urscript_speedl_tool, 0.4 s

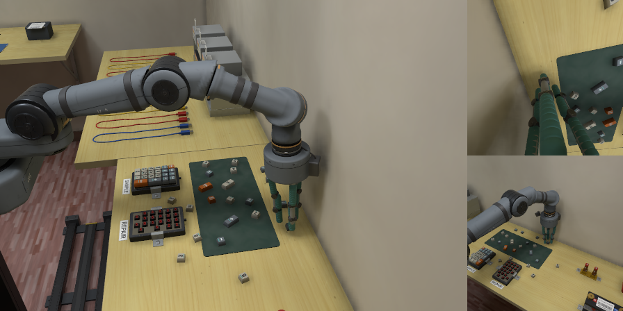R 127 657 737, 9 100 0, -75 6 -66, 30. Base. Camera 687, 0 54 84, 100 1 0

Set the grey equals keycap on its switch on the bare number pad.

speedl(in_tool([-0.002, -0.009, 0.012, 0.02, -0.01, -0.02]), a=5)
rq_move(195)
set_base([0.000, 0.000, 0.000])
